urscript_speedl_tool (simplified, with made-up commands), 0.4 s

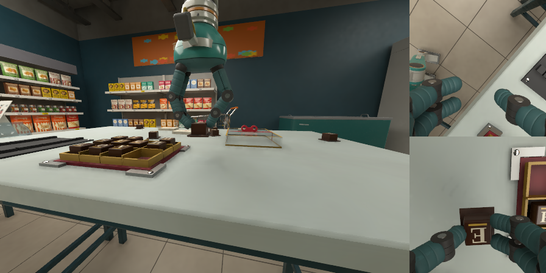R -9 13 254, 0 100 0, -98 0 19, 22, tips 0 -20 145, 12 20 146, -12 20 146. L -399 -41 142, -1 100 0, -39 0 92, 32, tips 0 25 145, 12 -24 147, -12 -24 146. Base. Head -8 10. Camera 91, 0 17 98, 100 0 0

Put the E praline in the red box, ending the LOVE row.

right: speedl(in_tool([0.086, 0.184, 0.006, 0.01, 0.00, 0.02]), a=5)
right: rq_move(240)
right: set_thumb([0.000, 0.000, 0.000])
right: set_index([0.000, 0.000, 0.000])
right: set_middle([0.000, 0.000, 0.000])
left: speedl(in_tool([0.000, 0.000, 0.000, 0.00, 0.00, 0.00]), a=5)
left: rq_move(191)
left: set_thumb([0.000, 0.000, 0.000])
left: set_index([0.000, 0.000, 0.000])
left: set_middle([0.000, 0.000, 0.000])
set_base([0.000, 0.000, 0.000])
set_head([0.00, 0.00])
